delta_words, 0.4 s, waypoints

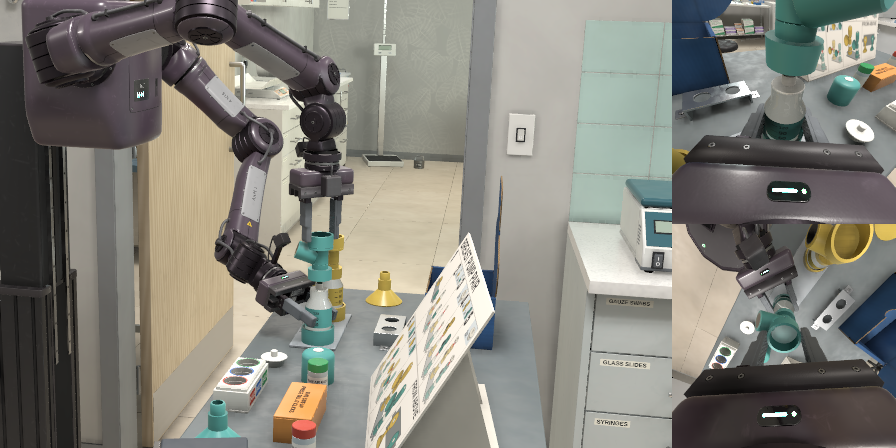R -17 398 1684, 0 100 0, 86 0 51, 47. L -13 556 1681, 72 31 -62, -65 0 -76, 49. Base. Camera 1471, 1 22 98, 100 -3 0

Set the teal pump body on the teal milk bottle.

R down 19 close 5 L away 1 tipaway 0 close 6 B500500500
